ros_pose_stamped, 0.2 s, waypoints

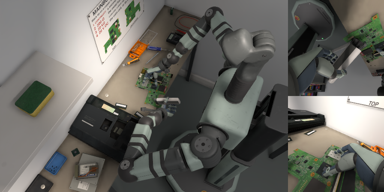R 472 -151 767, -7 58 -81, 99 11 0, 46, tips 13 -1 106, 16 77 107, 5 38 53, -9 36 47. L 310 -59 820, 10 -99 -10, 43 -4 90, 37, tips 15 -13 105, 17 -62 105, 3 -62 105, -11 -62 103. Base. Camera 130 523 1971, 24 -42 -87, -90 -44 -4
right_pose: {position: {x: 0.4724, y: -0.1508, z: 0.7669}, orientation: {x: -0.635, y: -0.708, z: -0.205, w: 0.231}}
right_gripper: {position: 0.0460}
right_thumb: {thumb_x: 0.0134, thumb_y: -0.0013, thumb_z: 0.1058}
right_index: {index_x: 0.0158, index_y: 0.0769, index_z: 0.1074}
right_middle: {middle_x: 0.0052, middle_y: 0.0377, middle_z: 0.0527}
right_ring: {ring_x: -0.0086, ring_y: 0.0360, ring_z: 0.0471}
left_pose: {position: {x: 0.3104, y: -0.0587, z: 0.8200}, orientation: {x: 0.714, y: 0.197, z: -0.112, w: 0.663}}
left_gripper: {position: 0.0366}
left_thumb: {thumb_x: 0.0146, thumb_y: -0.0130, thumb_z: 0.1047}
left_index: {index_x: 0.0173, index_y: -0.0623, index_z: 0.1053}
left_middle: {middle_x: 0.0035, middle_y: -0.0621, middle_z: 0.1050}
left_ring: {ring_x: -0.0108, ring_y: -0.0621, ring_z: 0.1025}
base: {forward: 0.0000, left: 0.0000, turn_left: 0.000}

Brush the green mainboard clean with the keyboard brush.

right_pose: {position: {x: 0.4708, y: -0.1520, z: 0.7605}, orientation: {x: -0.638, y: -0.707, z: -0.196, w: 0.234}}
right_gripper: {position: 0.0311}
right_thumb: {thumb_x: 0.0134, thumb_y: 0.0135, thumb_z: 0.1076}
right_index: {index_x: 0.0136, index_y: 0.0657, index_z: 0.1085}
right_middle: {middle_x: 0.0052, middle_y: 0.0377, middle_z: 0.0526}
left_pose: {position: {x: 0.3143, y: -0.0589, z: 0.8382}, orientation: {x: 0.713, y: 0.198, z: -0.113, w: 0.663}}
left_gripper: {position: 0.0213}
left_thumb: {thumb_x: 0.0161, thumb_y: -0.0439, thumb_z: 0.0957}
left_index: {index_x: 0.0168, index_y: -0.0452, index_z: 0.1013}
left_middle: {middle_x: 0.0036, middle_y: -0.0536, middle_z: 0.1030}
left_ring: {ring_x: -0.0102, ring_y: -0.0585, ring_z: 0.1016}
